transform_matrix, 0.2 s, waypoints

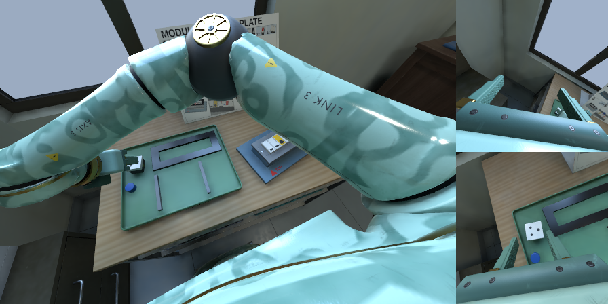R 503 163 828, 53 -9 -84, -19 -98 -1, 57. L 386 428 1150, 81 18 -56, 27 -96 9, 110. Base. Head -23 57. Camera 209 -27 1190, 50 -21 -84, -39 -92 0
right matrix: 0.828 -0.190 0.528 0.503 -0.166 -0.982 -0.093 0.163 0.536 -0.010 -0.844 0.828; gripper: 0.057
left matrix: 0.519 0.272 0.810 0.386 0.228 -0.958 0.175 0.428 0.824 0.094 -0.559 1.150; gripper: 0.110
base: 0.000 0.000 0.000
head: -0.398 1.001

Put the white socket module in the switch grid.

right matrix: 0.828 -0.191 0.528 0.512 -0.166 -0.982 -0.094 0.160 0.536 -0.010 -0.844 0.811
base: 0.000 0.000 -0.001
head: -0.396 1.000
